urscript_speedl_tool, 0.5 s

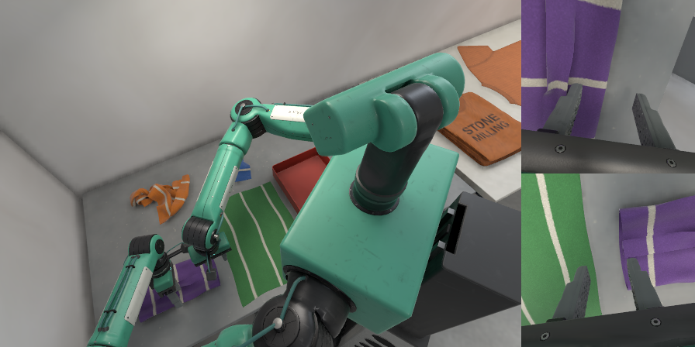R -215 867 306, -1 100 1, -90 0 -43, 40. L -340 908 213, 18 91 -38, 38 -42 -82, 55. Base. Camera 957, -7 80 59, 100 9 0

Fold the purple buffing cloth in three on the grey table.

speedl(in_tool([0.000, 0.000, 0.000, 0.00, 0.00, 0.00]), a=5) # right
rq_move(162) # right
speedl(in_tool([0.000, -0.019, -0.009, 0.24, -0.01, 0.00]), a=5) # left
rq_move(163) # left
set_base([0.000, 0.000, 0.000])
